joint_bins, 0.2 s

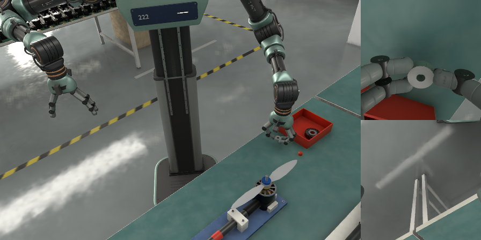R joints -19 80 136 69 -83 -45, 320 -352 295, 0 0 -100, 0 100 0, 126, tips 0 -75 146, 12 74 147, -12 74 147. L joints -21 31 98 30 -76 58, 300 396 35, 0 0 -100, -60 -80 0, 18, tips 0 19 129, 12 -15 130, -12 -15 130. Torso joints 889. Base. Camera 1121 46 868, -77 -3 -64, 4 99 -10

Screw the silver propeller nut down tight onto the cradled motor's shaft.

127 129 128 128 129 129 255 128 128 128 128 128 128 128 128 128 144 122 137 123 104 178 6 128 128 128 128 128 128 128 128 128 128 128 128 128
